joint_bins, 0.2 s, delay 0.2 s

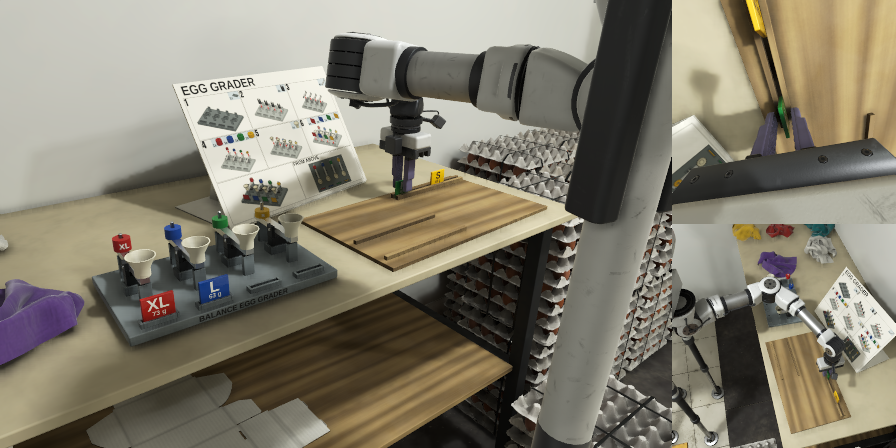R joints -32 91 101 81 87 79 27, 824 -83 39, 0 -1 -100, -97 -25 0, 21. Torso joints 651. Base. Camera -153 518 423, 84 -38 -39, -41 -91 1

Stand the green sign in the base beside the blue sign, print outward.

128 128 128 128 128 128 128 0 128 128 128 128
